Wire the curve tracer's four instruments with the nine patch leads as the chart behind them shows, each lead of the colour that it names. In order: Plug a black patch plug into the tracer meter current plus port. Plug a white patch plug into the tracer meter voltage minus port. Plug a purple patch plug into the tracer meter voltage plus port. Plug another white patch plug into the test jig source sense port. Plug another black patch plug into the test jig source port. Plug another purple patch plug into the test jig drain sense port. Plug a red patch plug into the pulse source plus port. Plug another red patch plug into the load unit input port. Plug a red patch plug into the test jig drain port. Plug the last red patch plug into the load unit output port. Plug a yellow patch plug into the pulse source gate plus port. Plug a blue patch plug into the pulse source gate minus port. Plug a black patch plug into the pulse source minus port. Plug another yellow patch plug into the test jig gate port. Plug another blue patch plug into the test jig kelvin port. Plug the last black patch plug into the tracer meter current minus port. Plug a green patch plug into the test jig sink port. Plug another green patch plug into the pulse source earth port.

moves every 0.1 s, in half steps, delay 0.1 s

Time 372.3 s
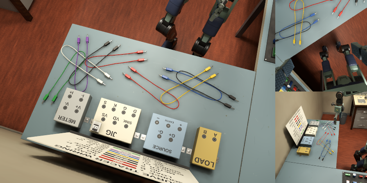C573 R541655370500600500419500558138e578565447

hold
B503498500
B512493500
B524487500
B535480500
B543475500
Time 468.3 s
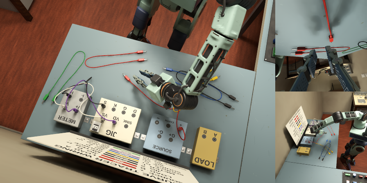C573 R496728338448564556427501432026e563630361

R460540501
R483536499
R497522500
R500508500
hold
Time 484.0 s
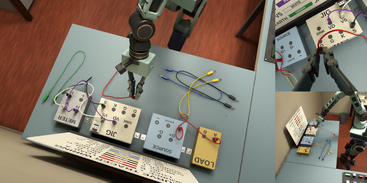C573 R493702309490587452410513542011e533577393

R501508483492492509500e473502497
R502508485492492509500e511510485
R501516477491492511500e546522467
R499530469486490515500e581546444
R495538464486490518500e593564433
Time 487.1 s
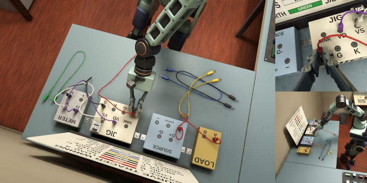C573 R492724299482576438404501529011e548600371

hold
hold
R501496501500498500515
hold
R501496501500500500500
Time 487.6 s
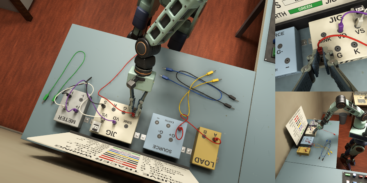C573 R492723299482576437404501528014e548600371

hold
hold
R500502500
R502490511
R507466529
R508454541505504493500
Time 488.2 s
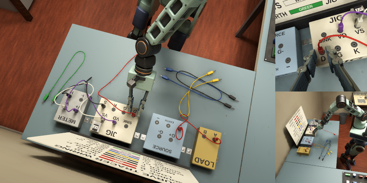C573 R493722300482576438404501528026e549599372

R502460544512512484500
R495472537517514480500
R493482525517512483500
R495490518515510484500
R492490512511510485500
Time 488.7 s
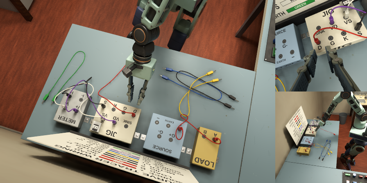C573 R493713310487584447407509537026e534583385

R488488508508510488500
R490492509508508488500e481496509
R492498512511508488500e500500500
R489496515512510487500e516504491
R488496519517512483500
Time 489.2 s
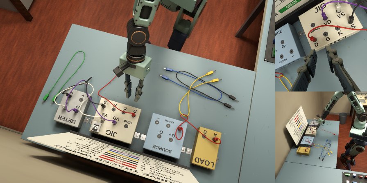C573 R490711312493589456412516546026e522579390

R482496522518516478500
R477496523520518477500
R477496523521518476500
R479498521521518476500
R475498520521518476500
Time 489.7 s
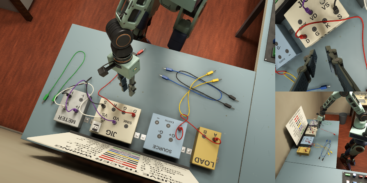C573 R486709318506596472424523561026e525583385

R475500520518518476500
R475500520520518474500
R476500519520518474500
R475502517521518476500
R475502517520516477500
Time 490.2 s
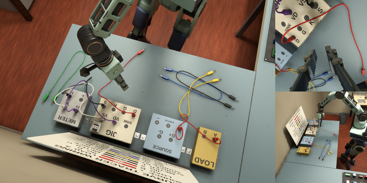C573 R479709324526596488442526577026e516591377

R475502517518516476500
R475504517520518474500
R475504517520518474500e449556479
R475504514518518476500
R475504514520518477500
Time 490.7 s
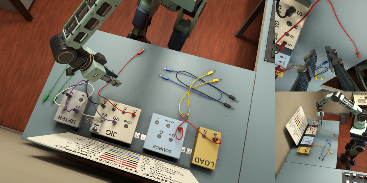C573 R472710328546589500461521590026e502604371

R474504516520518477500
R474504516520518474500
R475502517520518474500
R474504516518518476500
R466504519517516477500
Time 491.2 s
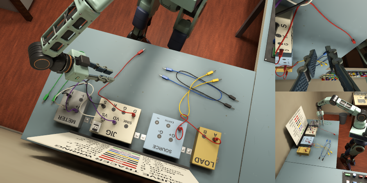C573 R465710333566575506480509598026e486621370

R462506523515514481500
R472504517511510488500
hold
R500500500
hold
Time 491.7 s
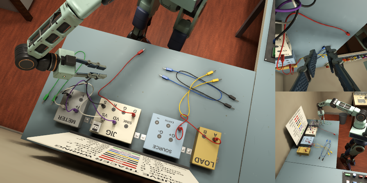C573 R458711337576564507491500600026e474634374

hold
hold
R520510520500494500500e513478496
R542520538500488500500e524458494
R558526550500478500500e536458486
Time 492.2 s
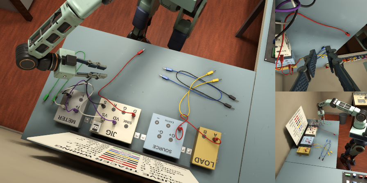C573 R459712338576564508490500599026e475632374

R565530557500470500500e545466478
R566532562500468500500e548468479
R565532560500468500500e549472480
R565532560500466500500e551478479
R565536560500466500500e552480480
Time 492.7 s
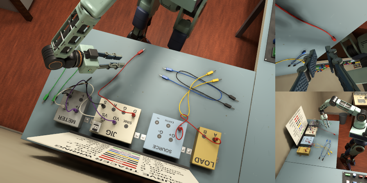C573 R476720354572564526466501594026e486622369

R562538557500468500500e548486481
R559540554500470500500e546490483
R550542547500478500500e538498485
R539542538500486500500
R521538521
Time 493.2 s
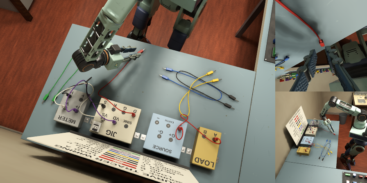C573 R492731368563564544442501581026e498619365

R511534509
R503520503
hold
R499504499
hold
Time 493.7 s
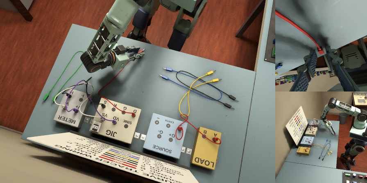C573 R496737372562564546440501580026e499623363

R499504499499500501474
hold
hold
hold
hold
hold
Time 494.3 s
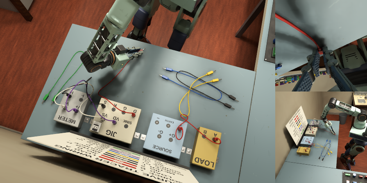C573 R495738372561564546439501580011e499623363

R503498495
R506476489
R511450485
R515424478496498504500
R520412471490496507500
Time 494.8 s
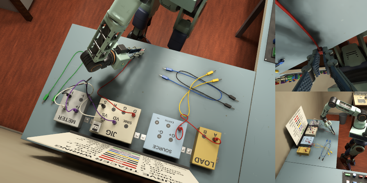C573 R497732370561565545440501580011e501618364

R525414465482492510500
R528424459477488513500e560412543
R531434454474486516500e563420546
R535444450474486516500e558428550
R540454443471488515500e552438550
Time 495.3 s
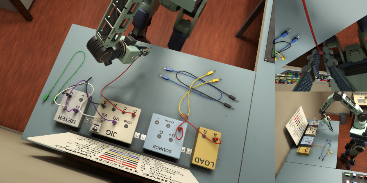C573 R503711360550579537433508573011e515594375

R543464437471488515500
R546472435471488515500
R546482435471488515500
R548488433471488515500
R549494432471486515500
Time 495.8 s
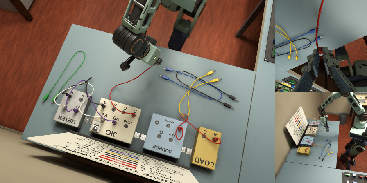C573 R515702344533592518423516561011e528581387

R551496431471486515500
R551498431469488517500
R548498430469488517500
R548498430469488517500
R549498429469488517500
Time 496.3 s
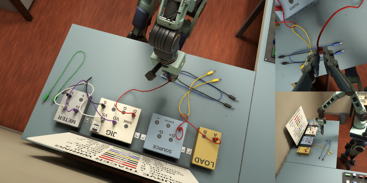C573 R529701325518598495413518547011e537577393

R551498431469488517500
R551498431469486517500
R549498432471486518500e548510500
R549498432472488517500
R549498429469488517500
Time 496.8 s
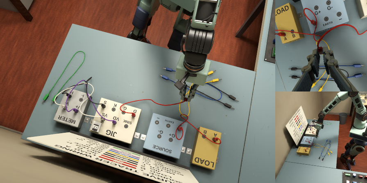C573 R542700306504595470406514531011e547578394

R548502430469488517500
R549504432469486517500
R551512431471486515500
R548522433474488516500
R541538444479492513500
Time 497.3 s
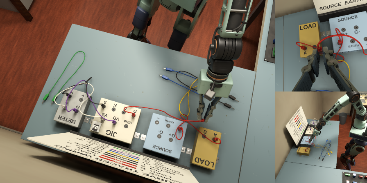C573 R556701287496584445402506517011e561585391

R529550458485494508500
R514552477
R502546493497500500500
R499526501
R499510501500500500500
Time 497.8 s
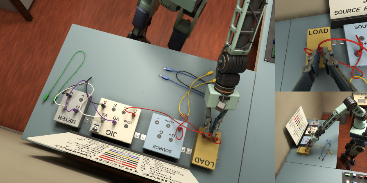C573 R563713277493576436401501512011e571597383

hold
hold
R492508491
R487514482500500503500
R487522482
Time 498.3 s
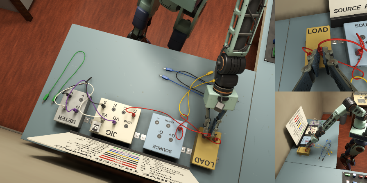C573 R563714277493576436401501512011e570598382

R495520488
R499516499
R501508504
R505504517
R507502526
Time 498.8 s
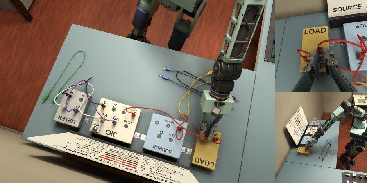C573 R561719274492576436401500512011e570602379

R508500530
R510500529
R510500529
R508500527
R505500517
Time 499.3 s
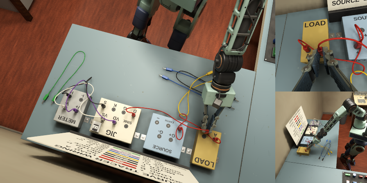C573 R564719282492576436401500512011e573599383

R503498503
R499500487
R496500474
R493500468
R492500473
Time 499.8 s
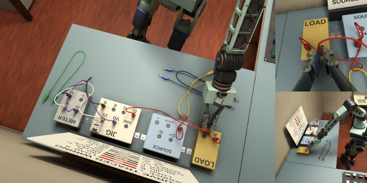C573 R564719281492576436401500512011e573599383

R494500484
hold
hold
hold
R500498500
R500496500
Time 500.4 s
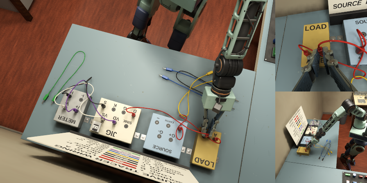C573 R563719278492576436401500512011e572601381

R500502500501500499500
R500512500
R500516500
R501516501
hold
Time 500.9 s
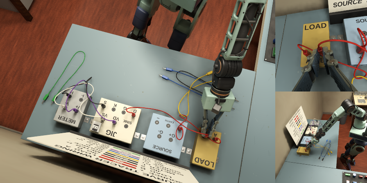C573 R563720277493577436401500512011e571601380

hold
hold
hold
R500508500
R500514500500500500510
R500512500500500500507
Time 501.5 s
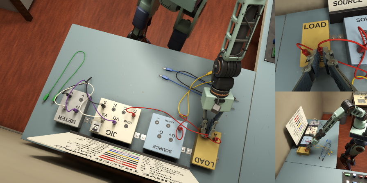C573 R563722277493576436401500512011e571602379

hold
hold
R499498499503500500500
R499500493513500499500
R499500487524500497500
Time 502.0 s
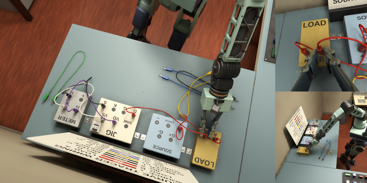C573 R563723278493577437401500512018e571603378

R498500486531500496500
R498498486533500495500
R499498487533498495500
R499500490534498496500
R498500489534500496500
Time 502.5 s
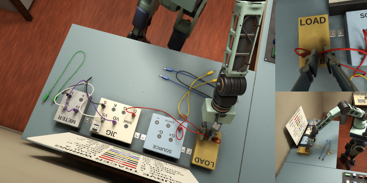C573 R562723274496591459401500511018e564607372

R498502489534500496500
R498502489533500495500
R499502487533500495500
R499508487523500496500
R498516489511500498500
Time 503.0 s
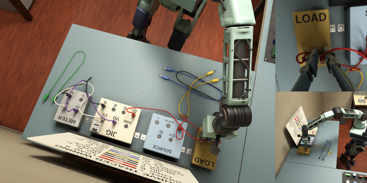C573 R562723271499600490401500511018e556625360

R500512500504500499500
R501506513
R502508520
R503508524
R503508524
